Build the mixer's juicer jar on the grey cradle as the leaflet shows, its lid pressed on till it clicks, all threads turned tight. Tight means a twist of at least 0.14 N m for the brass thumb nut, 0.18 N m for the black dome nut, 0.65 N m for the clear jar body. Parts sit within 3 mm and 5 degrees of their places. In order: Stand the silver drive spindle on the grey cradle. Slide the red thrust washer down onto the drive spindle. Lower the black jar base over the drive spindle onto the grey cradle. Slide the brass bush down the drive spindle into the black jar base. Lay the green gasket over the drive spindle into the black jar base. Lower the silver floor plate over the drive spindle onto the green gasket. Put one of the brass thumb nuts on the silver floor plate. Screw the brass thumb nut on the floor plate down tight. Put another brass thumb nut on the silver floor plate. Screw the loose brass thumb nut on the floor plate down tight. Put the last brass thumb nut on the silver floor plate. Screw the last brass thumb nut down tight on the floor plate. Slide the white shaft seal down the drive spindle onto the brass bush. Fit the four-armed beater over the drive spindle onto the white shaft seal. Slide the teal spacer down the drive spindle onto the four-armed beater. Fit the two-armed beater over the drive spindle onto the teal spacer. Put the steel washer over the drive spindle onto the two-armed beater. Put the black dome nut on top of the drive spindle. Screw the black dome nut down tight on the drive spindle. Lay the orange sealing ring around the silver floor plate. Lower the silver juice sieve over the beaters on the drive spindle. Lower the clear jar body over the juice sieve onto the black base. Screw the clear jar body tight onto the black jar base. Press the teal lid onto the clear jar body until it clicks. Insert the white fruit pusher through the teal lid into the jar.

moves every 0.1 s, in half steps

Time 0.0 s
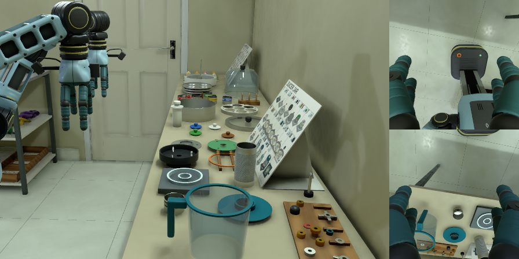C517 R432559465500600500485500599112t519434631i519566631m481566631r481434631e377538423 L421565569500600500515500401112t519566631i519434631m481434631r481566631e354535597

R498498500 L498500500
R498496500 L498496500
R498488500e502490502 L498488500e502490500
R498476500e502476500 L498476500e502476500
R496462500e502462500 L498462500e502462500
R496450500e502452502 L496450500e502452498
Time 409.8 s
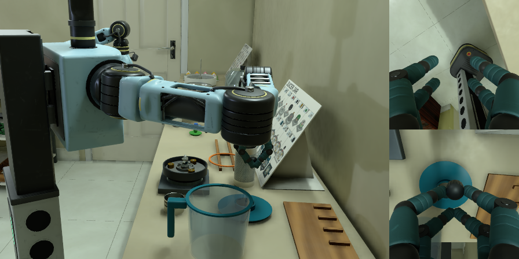C517 R538595490502600496600498507019t519484630i519519631m481505630r481494630e522544417 L432574613500600500584500446042t518529631i519471631m481471631r481529631e362549607

R402496567502398502500
R404494565502398502500
R404496565502398500500
R404496565502398500500
R404496565502398500500
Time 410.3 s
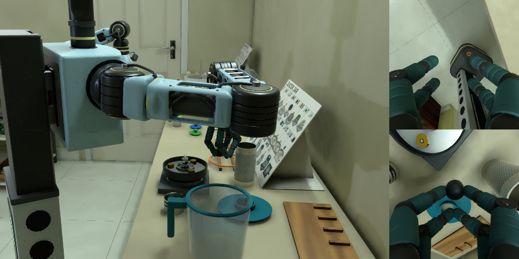C517 R519594504505600498571498571019t519484630i519519631m481505630r481494630e527544429 L432574613500600500584500446042t518529631i519471631m481471631r481529631e362549607

R405494563502402502500
R411494561502406502500
R421496553502418502500
R436500542502432502500
R453512529502452502500
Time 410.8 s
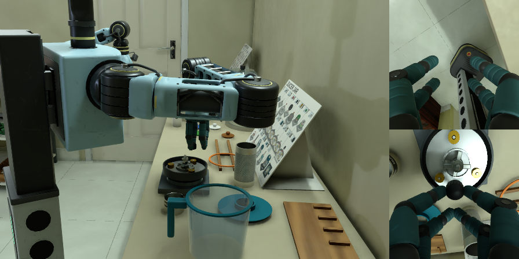C517 R502594516504600501516498599019t519484630i519519631m481505630r481494630e530544445 L432574613500600500584500446042t518529631i519471631m481471631r481529631e362549607

R470522516502468500500
R484526509
R493522503
hold
R498506498t500510497
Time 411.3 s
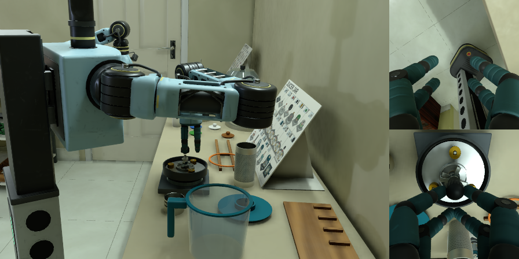C517 R499598519504600502502498600019t519484630i519519631m481505630r481494630e530546449 L432574613500600500584500446042t518529631i519471631m481471631r481529631e362549607

hold
hold
hold
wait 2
R501500496
hold
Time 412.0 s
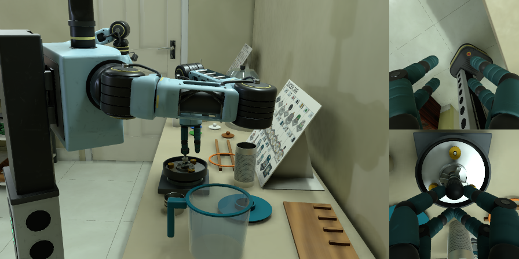C517 R499598519504600502502498600019t519483630i519518631m481505630r481494630e530546449 L432574613500600500584500446042t518529631i519471631m481471631r481529631e362549607

hold
hold
R498504498498500500500
R500508498498500498500
R500512498
R500514498
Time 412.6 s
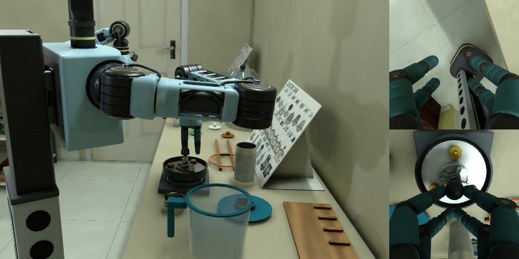C517 R499599519504600501502498600019t519483630i519518631m481505630r481494630e530547449 L432574613500600500584500446042t518529631i519471631m481471631r481529631e362549607

R498514498
R498514498
hold
hold
hold
